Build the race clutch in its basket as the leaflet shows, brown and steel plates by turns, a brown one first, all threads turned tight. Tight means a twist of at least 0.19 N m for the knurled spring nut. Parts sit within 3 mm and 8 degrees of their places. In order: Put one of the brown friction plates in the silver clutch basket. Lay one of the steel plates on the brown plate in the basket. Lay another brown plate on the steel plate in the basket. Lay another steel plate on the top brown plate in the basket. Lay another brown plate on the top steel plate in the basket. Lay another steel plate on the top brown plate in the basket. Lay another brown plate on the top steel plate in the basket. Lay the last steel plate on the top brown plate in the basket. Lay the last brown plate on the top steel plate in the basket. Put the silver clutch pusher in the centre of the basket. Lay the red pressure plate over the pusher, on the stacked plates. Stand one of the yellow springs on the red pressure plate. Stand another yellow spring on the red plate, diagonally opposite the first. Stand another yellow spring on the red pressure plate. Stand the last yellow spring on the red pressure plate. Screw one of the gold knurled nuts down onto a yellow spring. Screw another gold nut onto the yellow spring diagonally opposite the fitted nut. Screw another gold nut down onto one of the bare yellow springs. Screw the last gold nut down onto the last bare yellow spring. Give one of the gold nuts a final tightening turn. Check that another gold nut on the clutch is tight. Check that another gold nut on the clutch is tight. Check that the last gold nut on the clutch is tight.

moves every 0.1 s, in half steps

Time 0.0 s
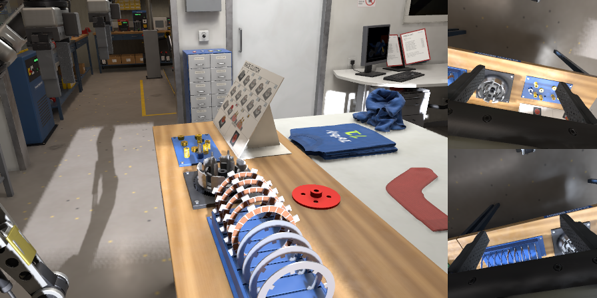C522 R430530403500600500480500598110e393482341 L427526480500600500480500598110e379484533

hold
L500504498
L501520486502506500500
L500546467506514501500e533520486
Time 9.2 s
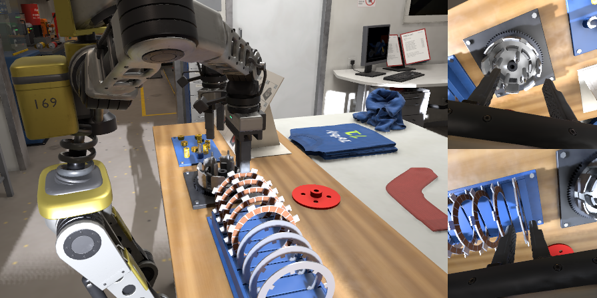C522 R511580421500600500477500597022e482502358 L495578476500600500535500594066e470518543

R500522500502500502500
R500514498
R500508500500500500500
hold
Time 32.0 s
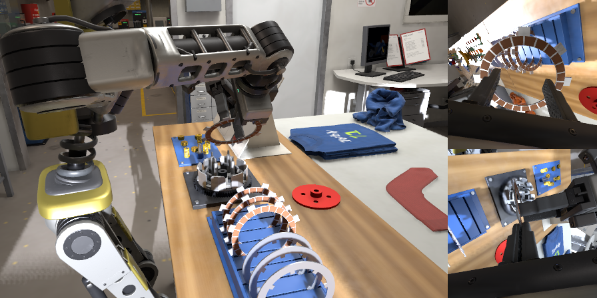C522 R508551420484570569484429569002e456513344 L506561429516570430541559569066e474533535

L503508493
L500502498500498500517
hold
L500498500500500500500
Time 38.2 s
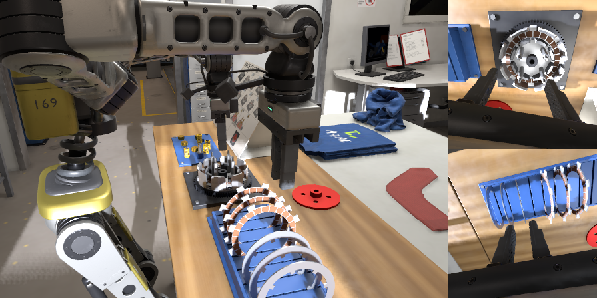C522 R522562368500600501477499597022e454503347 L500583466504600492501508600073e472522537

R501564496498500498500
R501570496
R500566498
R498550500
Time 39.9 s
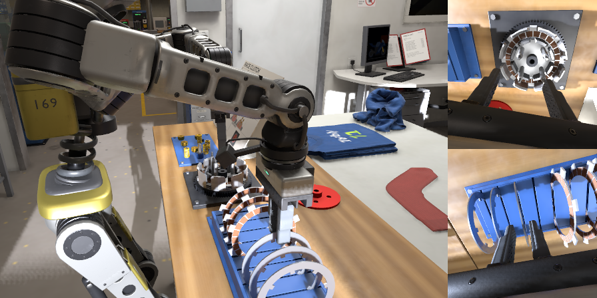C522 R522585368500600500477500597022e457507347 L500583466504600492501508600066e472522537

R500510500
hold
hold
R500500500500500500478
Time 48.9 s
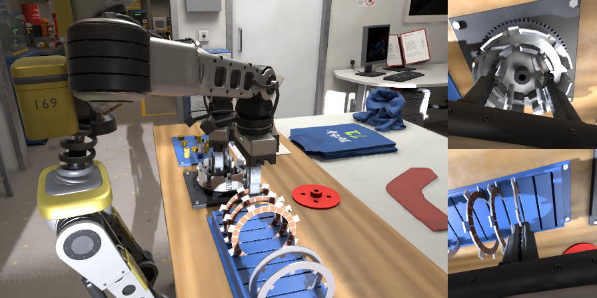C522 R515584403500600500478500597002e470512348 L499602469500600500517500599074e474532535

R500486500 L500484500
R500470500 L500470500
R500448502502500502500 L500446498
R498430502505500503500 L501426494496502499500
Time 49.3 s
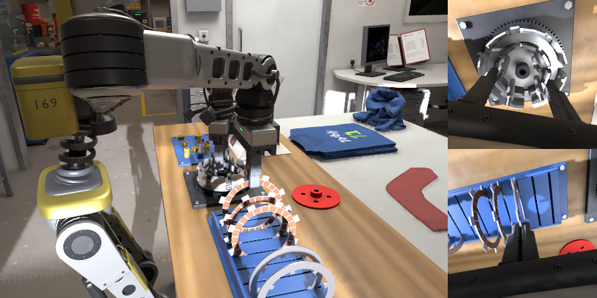C522 R515578403500600501478499597003e468511348 L499595469500600500517500599074e473528536

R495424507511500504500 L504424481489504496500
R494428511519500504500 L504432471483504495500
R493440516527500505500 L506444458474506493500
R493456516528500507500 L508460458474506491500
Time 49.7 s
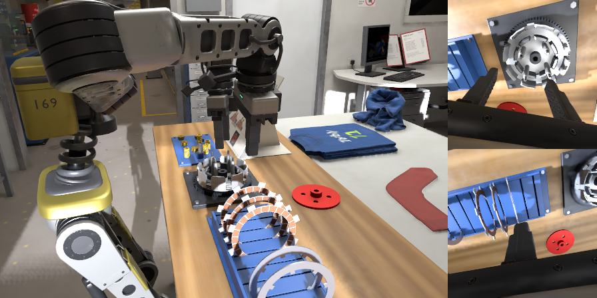C522 R514562405497599515478485596000e463508347 L500580463504599487521512597074e472523538

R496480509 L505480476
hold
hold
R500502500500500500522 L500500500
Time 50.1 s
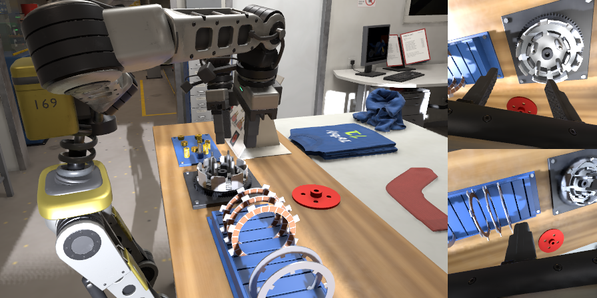C522 R513560406495598521478478595000e461508347 L501577460506598481522517596074e472524538

R502506498496500499500
R503516493489500498500
R506532489481500496500
R507546486474500493500
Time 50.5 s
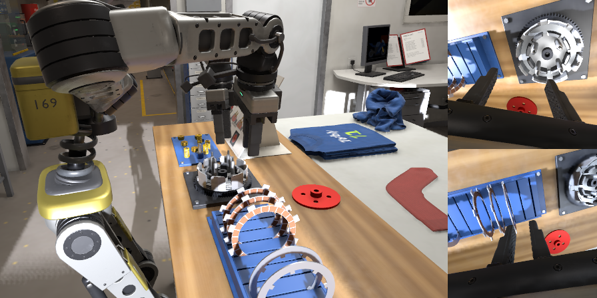C522 R514563405497599514478486596022e463508348 L501577460506598481522517596074e472523538

R505556487476500495500
R504558491483500495500
R503548493
R500532498
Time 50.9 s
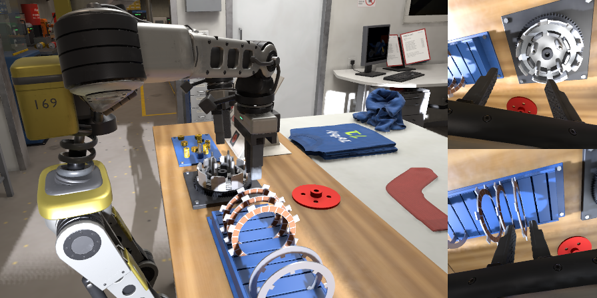C522 R515575403500600500478500597022e468510348 L501577460506598481522517596074e472523538

R500516500498498500500
R500504500
R500500500500500500500
hold
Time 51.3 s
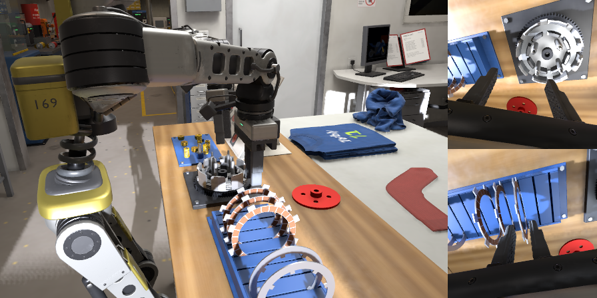C522 R515577403500600500477500597022e469511348 L501577460506598481522517596074e472523538

L500500500500500500492
R500506500
R502514500
R500522498
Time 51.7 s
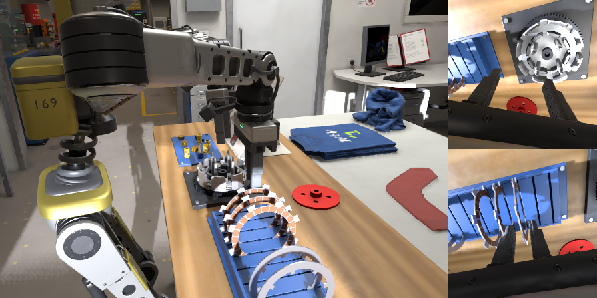C522 R515578403500600500477500597022e469511348 L501577460506598481522517596066e472524538

R500528498500502500500
R500524498
R500518500
hold
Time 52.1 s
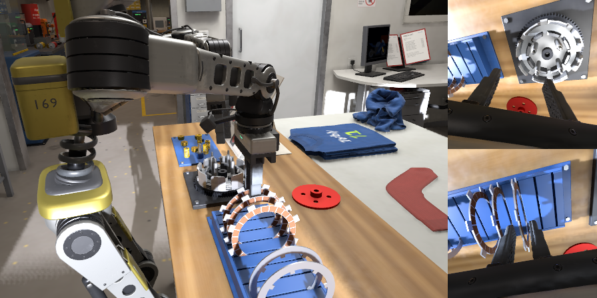C522 R515584402500600500478500597022e470512348 L501577460506598481522517596066e472524538

R500502500502500500500
R500500500
R500500500500500500478
hold
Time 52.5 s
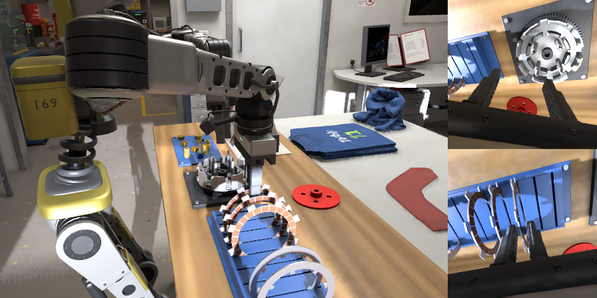C522 R515584402500600501478500597002e470511348 L501577460506598481522517596066e472524538

hold
hold
L500498498
L499496496498500498500
R500498500 L501494494496502499500
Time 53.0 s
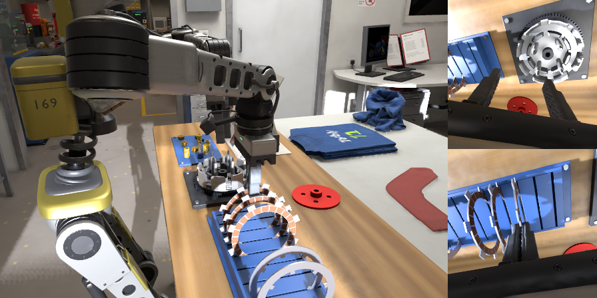C522 R515584402500600501478500597002e470511348 L501577459507598480522518596066e472523538

R500492500 L502492489493502497500
R500482500 L503488483489502496500
R500472500 L504482479487502496500
R500458500 L504480477485504495500
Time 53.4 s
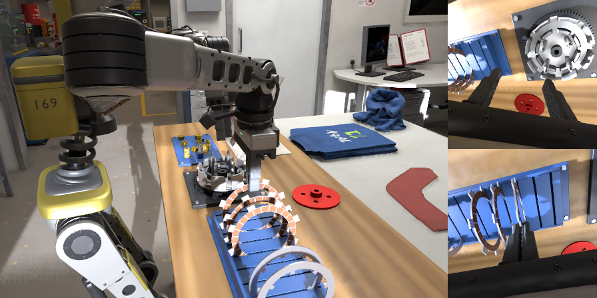C522 R515580402500600500478500597002e469511348 L501574456509596473524524594066e472524539

R500446500502500500500 L505478473483504495500
R499438504509500502500 L504476471482504493500
R496436509515500505500 L504476471482504493500
R493438514524500505500 L504476471482506493500
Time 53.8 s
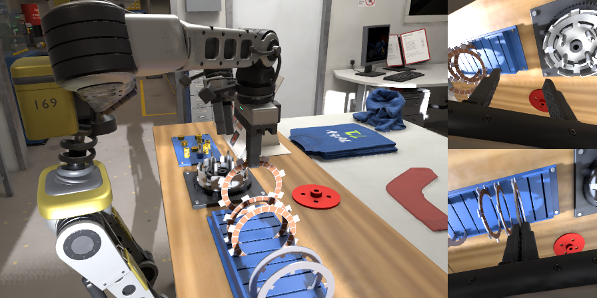C522 R514567403499600507478493597002e465508348 L502569450512591460529535589066e472526540

R491444518530500506500 L506476470480506494500
R490454520532500508500 L504476471480504494500
R491466524532500508500 L505478473483504495500
R491476528534500507500 L504478471483504495500
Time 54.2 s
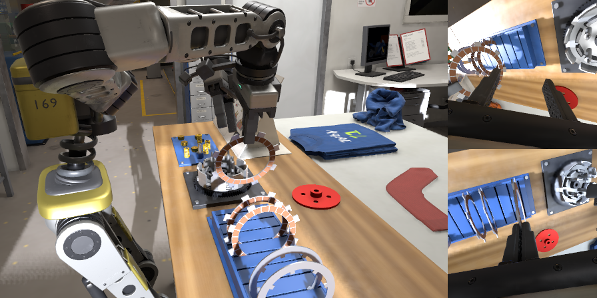C522 R512557408494595530479470593002e459508347 L503564444514584448534546582066e472528540

R490482531534500507500 L506476470480504494500
R490486533534500507500 L505476473482504493500
R490488533534500507500 L503478475485504495500
R490488533532500508500 L504482477487504496500
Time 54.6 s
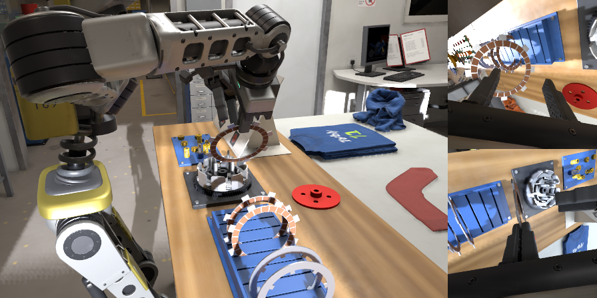C522 R510554415488584553481446582002e457511345 L504559438515576437538554575066e472531539

R490490531530500508500 L502486481489502496500
R491492526526500507500 L502490487491502496500
R493494518519500504500 L500492492493502497500
R498498509 L501496496
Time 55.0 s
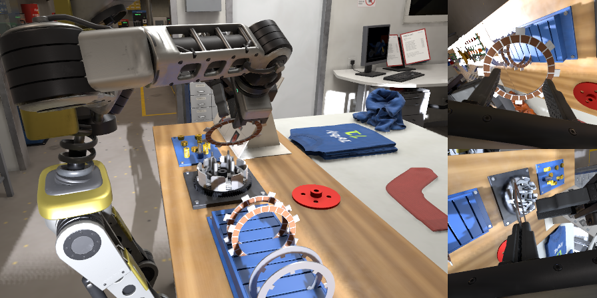C522 R508552420485571568484430570002e455513345 L505557434516571432541558570066e473532539

hold
R500500500500500500500
hold
hold
R500500500 L501504494
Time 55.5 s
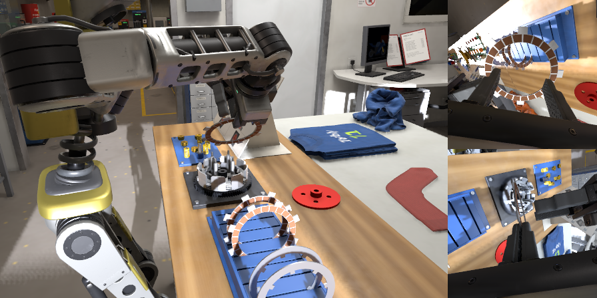C522 R508552421485571569484429569002e455513344 L505556434516571431541558570066e473532539

L504510487
L504518481498500500500
L505522476
L504520481
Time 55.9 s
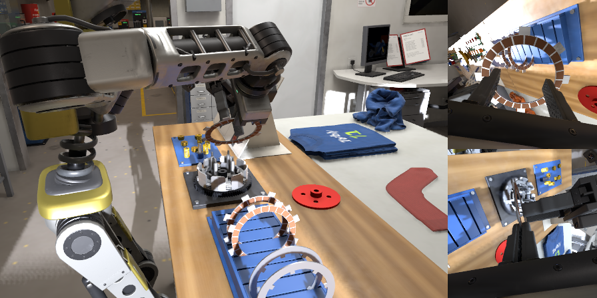C522 R508552421485571569484429569002e455513344 L506560430516570431541559570066e473534535

L504514487
L503506493
L502502498500500500517
L500500500
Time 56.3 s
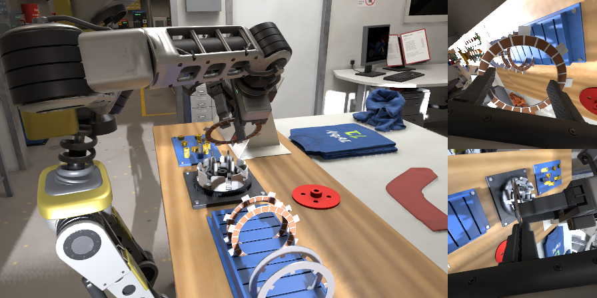C522 R508552421485571569484429569002e455513344 L506562428516570431541559570081e474535534

hold
hold
R500500500500500500520
hold
hold
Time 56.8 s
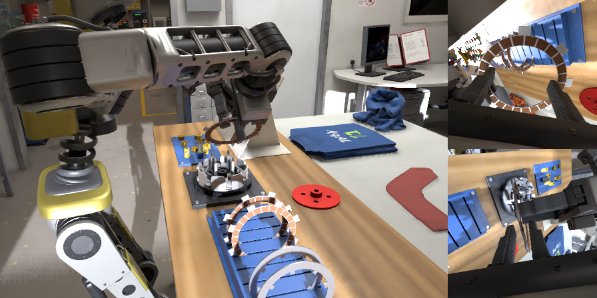C522 R508552421485571569484429569022e455513344 L506562428516570431541559570081e474535534

hold
R500498498
R502494489 L500506508505498503500
R506488478498500498500 L497512517509494504500
R512492457491500498500 L494522532516490507500
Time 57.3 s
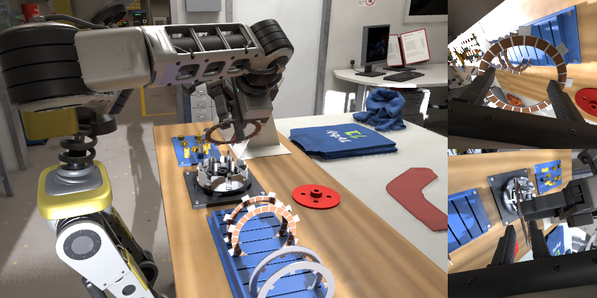C522 R509550418485571568484430569022e454513344 L506563430516573434538557572081e474534534

R516500438483500497500 L491530547522488510500
R520516425475500495500 L490534553527486513500
R524528416470500492500 L491538557529486514500
R525534411466500493500 L491538557531486514500
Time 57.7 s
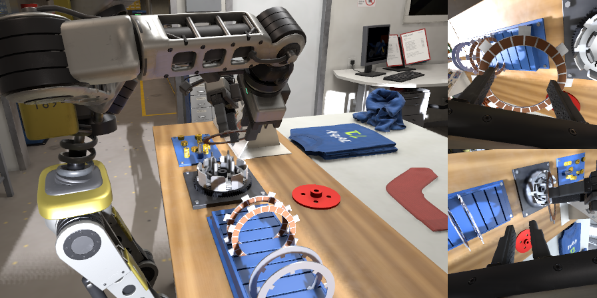C522 R513553402488582555482443580022e453510345 L504570441515585450526545585081e473530537

R525538411466498493500 L489538557531486514500
R525538411466498493500 L489538557529484513500
R525538411464500493500 L489538559529484513500
R523536412464500491500 L489538559529484514500
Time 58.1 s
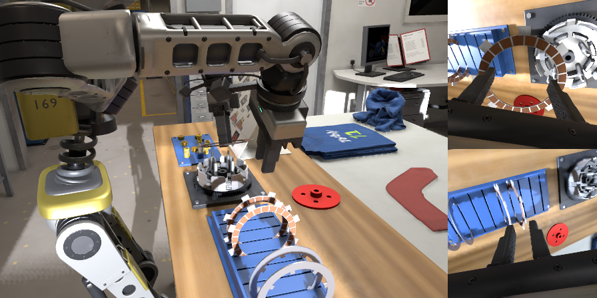C522 R518561383492594532479467592022e453508346 L502579454510596472512526596081e473526538

R523538412465500491500 L491538557529486514500
R524540416468500492500 L490536553529486513500
R523542422470500494500 L491530549527486511500
R519546441476500495500 L493522536520490508500
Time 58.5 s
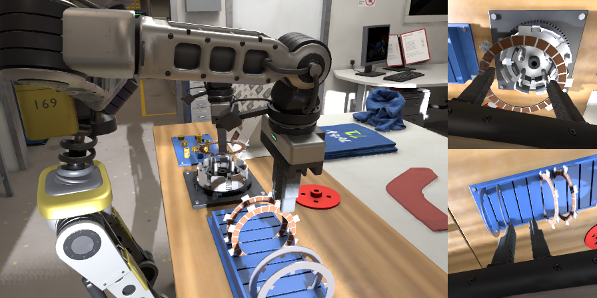C522 R523570364498600508477491597022e454506346 L500587466503600494499506600081e473525536

R513548461483500495500 L495514524511494506500
R504540479 L498508511505498503500
R501528494
R500514500 L500500500
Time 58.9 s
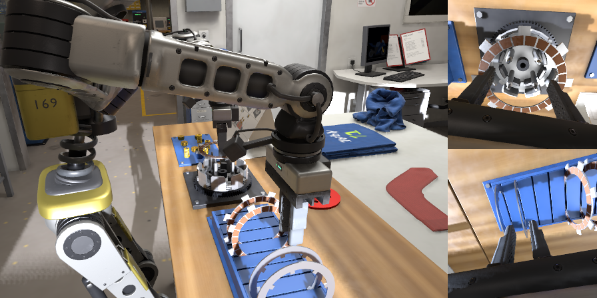C522 R525579359500600501477499597022e456507346 L499589469500600499496501600081e473525536

hold
hold
hold
R500506500 L500508500
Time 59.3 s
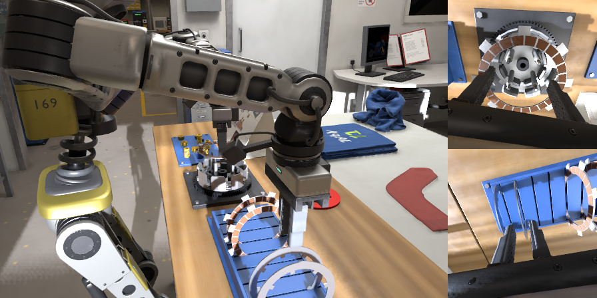C522 R525579359500600501477499597022e456507346 L499589469500600499496501600081e473525536

R500514500498500500500 L500520500
R498524500 L500536500502500500500
R498528500 L502546502
R498524498 L502546500
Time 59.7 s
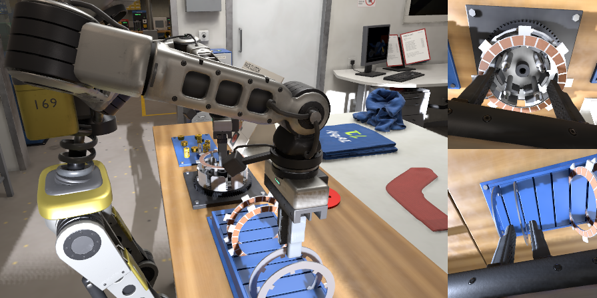C522 R524584359500600500477500597022e457508346 L499597469500600500496500600081e473529535

R500516500500500498500 L500538502
R500508500 L500526500
L500514500
R500500500
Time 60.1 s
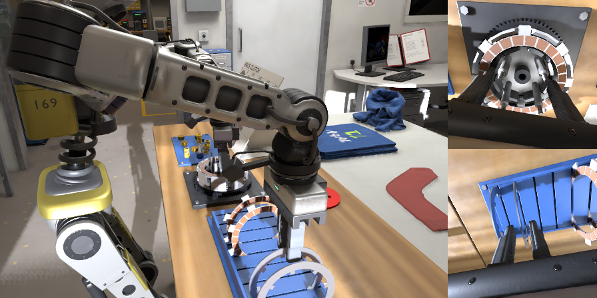C522 R524586359500600500477500597022e457508346 L499602469500600500496500600081e474532535

hold
R500500500500500500478 L500500500500500500492
hold
hold
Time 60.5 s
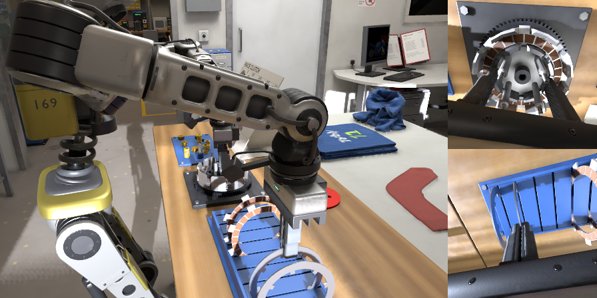C522 R524586359500600500477500597001e457508346 L499602469500600500496500600073e474532535

hold
L500498500
L500492500
L500482500
R500494500 L500468500
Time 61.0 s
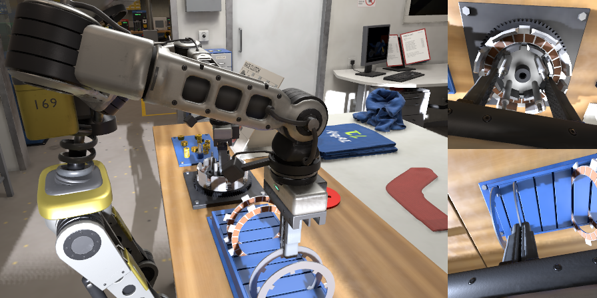C522 R524586359500600500477500597001e457508346 L499600469500600500496500600073e474531535

R500486500 L500454500
R500474500 L502444498498502498500
R500462500 L500442492496504499500
R500444500 L501446485491504496500
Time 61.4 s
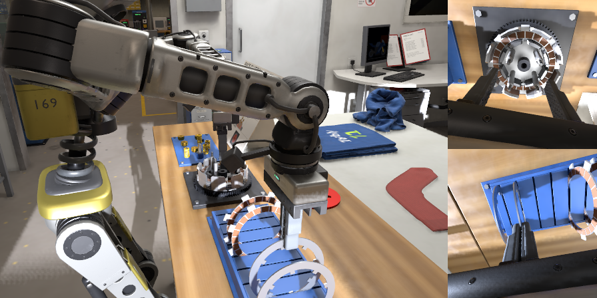C522 R525581359500600500477500597001e456507346 L499589468501600499498501600073e473526536

R500430500 L504452477487506495500
R498416502 L504460471482510493500
R499406504 L505468466480510492500
R495406515504500501500 L505470464480510490500
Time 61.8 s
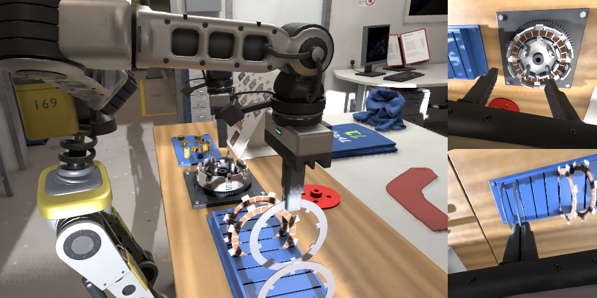C522 R524563359500600500477500597001e453504347 L500580462506599486504514599073e472524538

R489414529511500502500 L507470464478512490493
R485430546517500505500 L507470464478512490500
R480448563522500506500e499490504 L505470464478510490500
R478472576526500507500e498498500 L505472462480510490500
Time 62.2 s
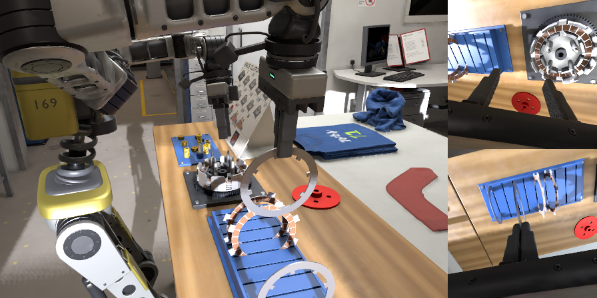C522 R521547369498599512477488597001e452502348 L502573454511595469514529595066e472525539

R476490582528500507500 L507472464480512490500
R477502586532500508500 L507470462478512490500
R479508588532500508500 L505470464478510490500
R479512588532500508500 L505470464478510490500
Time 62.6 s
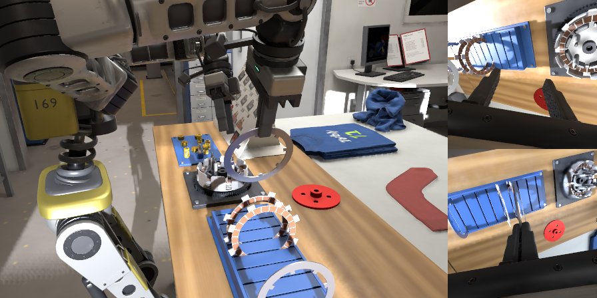C522 R516547388492594533478466591001e453505347 L503566446515587454524542587066e472527540

R477514588532500508500 L505470464478512490500
R477514590534500507500 L507472462480512490500
R477514588534500507500 L507472464480510492500
R478512584532500508500 L504474469482508491500
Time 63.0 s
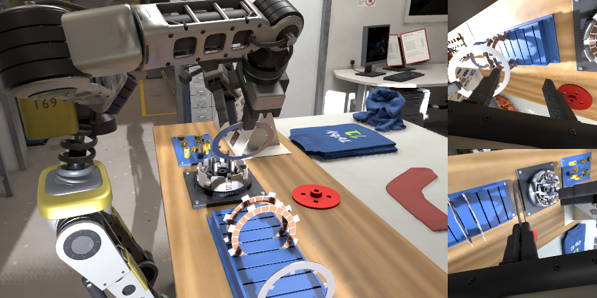C522 R511550407487582555481443580001e453510345 L504560438516578439535553577066e472530539

R481512577528500507500 L503480475484508493500
R485510558521500504500 L502486481489506496500
R491506536513500504500 L502490489493504497500
R495502517507500503500 L501496494
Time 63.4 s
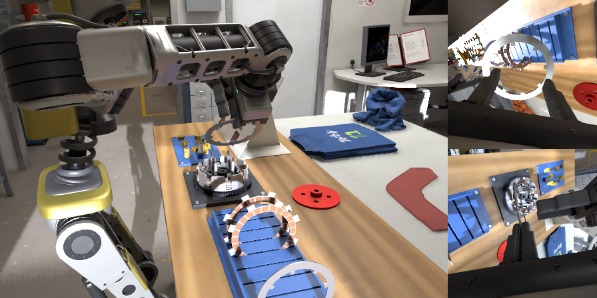C522 R508552420484572568484430570001e455513345 L505557434516571432541558571066e473533538

hold
hold
hold
L501504496
L500510492498498500500
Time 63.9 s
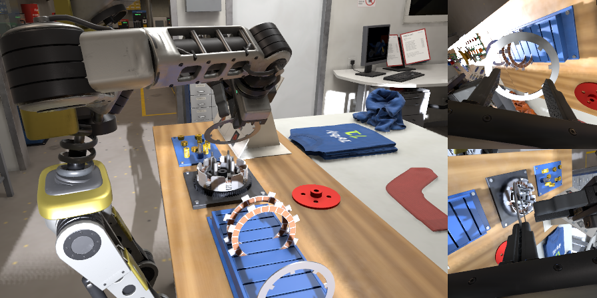C522 R508552421484571569484430569001e456513345 L505557433516571432541558570066e473533538

L501518484
L502522479
L502520481
L502514487
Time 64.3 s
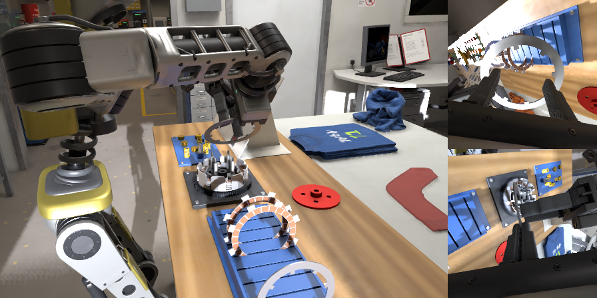C522 R508552421484571568484430569001e456513345 L505561430516571431540559570066e474535535

L501506494
L500502498500500500515
hold
hold
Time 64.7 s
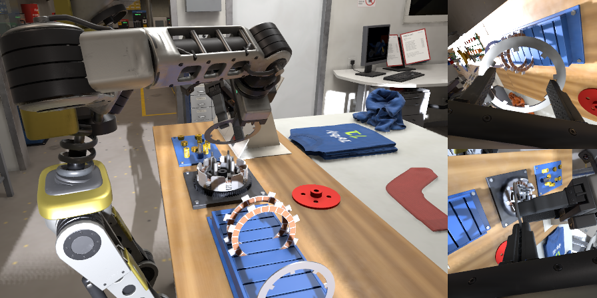C522 R508552421484571568484430569001e456513345 L505562429516571431540559570079e474535534

hold
R500500500500500500521
hold
hold
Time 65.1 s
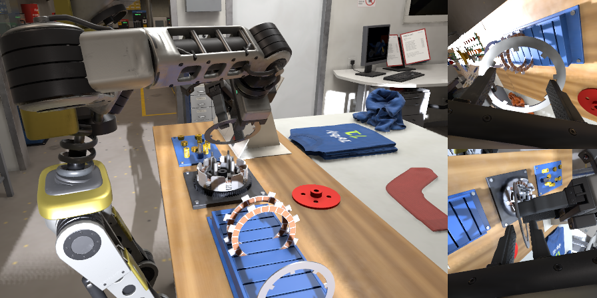C522 R508552421484571568484430569022e456513345 L505562429516571431540559570079e474535534

hold
R500498498 L500500502
R502494491 L500504508502498502500
R505488483498500498500 L497510517509498504500
R507490472491500498500 L494520530518496507500
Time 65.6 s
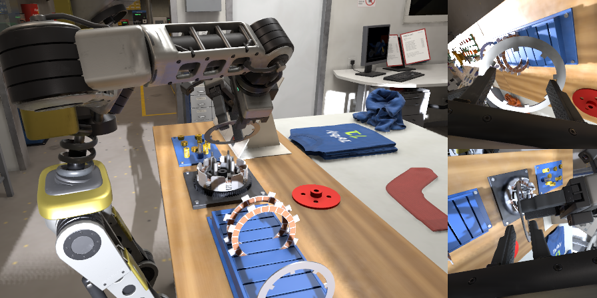C522 R508550418484572567483431570022e455512345 L505564432516574435538556573079e474535535

R509498464483500495500 L492528542524494507500
R513512463475500495500 L492534553526494509500
R513524465470500494500 L493538558529492511500
R511532465466500493500 L491540559531492510500
